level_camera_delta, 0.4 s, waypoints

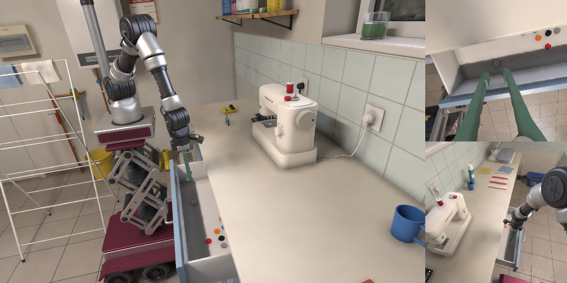R -155 590 839, 4 100 1, 20 0 -98, 32. Camera 751, -4 46 88, 100 9 0

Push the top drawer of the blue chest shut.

R409490497500500503500
